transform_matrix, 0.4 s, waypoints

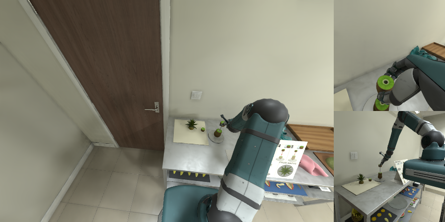R 648 -222 200, 45 27 -85, 52 -86 0, 35, tips 15 20 124, 24 70 126, 6 69 125. Base. Camera 21 182 918, 71 8 -70, 11 -99 0
matrix: 0.728 0.516 0.452 0.648 0.437 -0.857 0.274 -0.222 0.528 -0.002 -0.849 0.200; gripper: 0.035; thumb: 0.015 0.020 0.124; index: 0.024 0.070 0.126; middle: 0.006 0.069 0.125
base: 0.000 0.000 0.000

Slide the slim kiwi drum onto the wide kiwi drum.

matrix: 0.726 0.518 0.452 0.649 0.438 -0.856 0.276 -0.222 0.530 -0.003 -0.848 0.144; gripper: 0.020; thumb: 0.016 0.032 0.122; index: 0.024 0.064 0.124; middle: 0.006 0.064 0.123
base: 0.000 0.000 0.001
